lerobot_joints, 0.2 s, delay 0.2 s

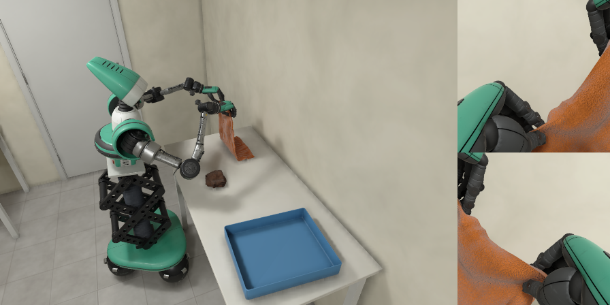R joints 61 31 -33 113 35 -73 26, 594 -74 314, 45 19 -87, 81 34 49, 0, tips 17 43 124, 22 55 127, 3 49 126, -13 47 122, -27 49 109. L joints 77 47 -53 113 44 -62 41, 598 93 315, 45 -18 -87, -81 32 -49, 1, tips 15 -38 125, 22 -55 127, 2 -53 128, -13 -48 122, -28 -49 109. Torso joints 239. Base. Camera 49 -1519 1123, 28 77 -57, 93 -36 -3
{"right_j1.pos": 61.0, "right_j2.pos": 31.0, "right_j3.pos": -33.1, "right_j4.pos": 112.9, "right_j5.pos": 35.3, "right_j6.pos": -73.1, "right_j7.pos": 26.5, "right_grip.pos": 0, "right_thumb_x.pos": 16.5, "right_thumb_y.pos": 43.2, "right_thumb_z.pos": 124.3, "right_index_x.pos": 21.6, "right_index_y.pos": 54.7, "right_index_z.pos": 126.6, "right_middle_x.pos": 3.5, "right_middle_y.pos": 49.1, "right_middle_z.pos": 126.5, "right_ring_x.pos": -12.8, "right_ring_y.pos": 47.4, "right_ring_z.pos": 121.8, "right_little_x.pos": -27.2, "right_little_y.pos": 48.9, "right_little_z.pos": 109.2, "left_j1.pos": 77.3, "left_j2.pos": 47.2, "left_j3.pos": -53.4, "left_j4.pos": 113.0, "left_j5.pos": 44.2, "left_j6.pos": -61.6, "left_j7.pos": 40.6, "left_grip.pos": 1, "left_thumb_x.pos": 15.3, "left_thumb_y.pos": -38.1, "left_thumb_z.pos": 125.0, "left_index_x.pos": 21.8, "left_index_y.pos": -55.2, "left_index_z.pos": 127.0, "left_middle_x.pos": 2.2, "left_middle_y.pos": -53.4, "left_middle_z.pos": 127.9, "left_ring_x.pos": -12.7, "left_ring_y.pos": -47.8, "left_ring_z.pos": 122.1, "left_little_x.pos": -27.9, "left_little_y.pos": -49.4, "left_little_z.pos": 109.1, "t1.pos": 239.2, "forward.pos": 0.0, "left.pos": 0.0, "turn_left.pos": 0.0}

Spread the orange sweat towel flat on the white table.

{"right_j1.pos": 52.1, "right_j2.pos": 35.5, "right_j3.pos": -34.5, "right_j4.pos": 123.9, "right_j5.pos": 34.7, "right_j6.pos": -79.3, "right_j7.pos": 31.5, "right_grip.pos": 0, "right_thumb_x.pos": 22.1, "right_thumb_y.pos": 85.7, "right_thumb_z.pos": 96.5, "right_index_x.pos": 18.4, "right_index_y.pos": 27.3, "right_index_z.pos": 112.3, "right_middle_x.pos": 5.5, "right_middle_y.pos": 35.0, "right_middle_z.pos": 118.4, "right_ring_x.pos": -12.8, "right_ring_y.pos": 48.1, "right_ring_z.pos": 121.8, "right_little_x.pos": -27.1, "right_little_y.pos": 49.6, "right_little_z.pos": 109.1, "left_j1.pos": 70.7, "left_j2.pos": 52.4, "left_j3.pos": -55.1, "left_j4.pos": 124.0, "left_j5.pos": 43.6, "left_j6.pos": -66.6, "left_j7.pos": 45.5, "left_grip.pos": 0, "left_thumb_x.pos": 21.9, "left_thumb_y.pos": -85.0, "left_thumb_z.pos": 96.3, "left_index_x.pos": 18.7, "left_index_y.pos": -24.8, "left_index_z.pos": 112.0, "left_middle_x.pos": 5.9, "left_middle_y.pos": -34.1, "left_middle_z.pos": 117.0, "left_ring_x.pos": -12.6, "left_ring_y.pos": -47.2, "left_ring_z.pos": 121.9, "left_little_x.pos": -27.7, "left_little_y.pos": -49.9, "left_little_z.pos": 109.1, "t1.pos": 239.2, "forward.pos": 0.0, "left.pos": -0.1, "turn_left.pos": 0.0}
